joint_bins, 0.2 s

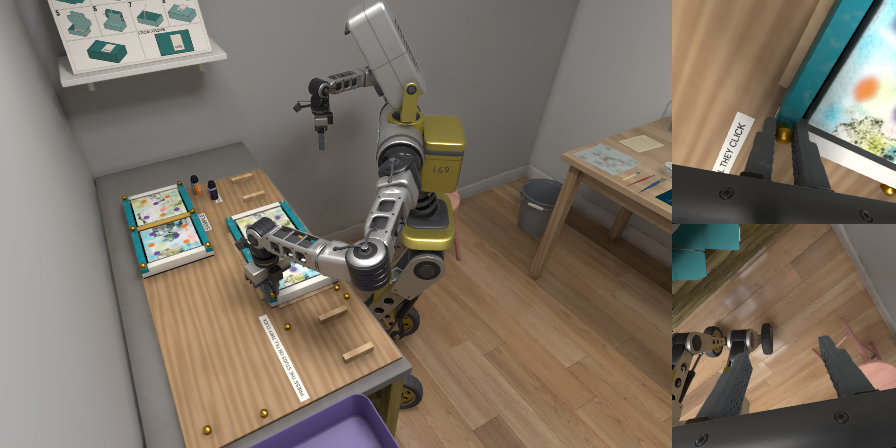R joints 74 79 -71 128 -91 94 39, 329 -310 133, 0 0 -100, 17 -99 0, 66. L joints 67 81 -77 111 -98 81 -11, 368 388 62, 0 1 -100, -66 -75 -1, 17. Torso joints 403. Base. Camera 100 1150 944, 9 -77 -63, -99 -11 -1

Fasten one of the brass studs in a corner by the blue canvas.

128 128 128 128 128 128 128 153 128 128 128 128 128 128 128 74 128 128 128 128
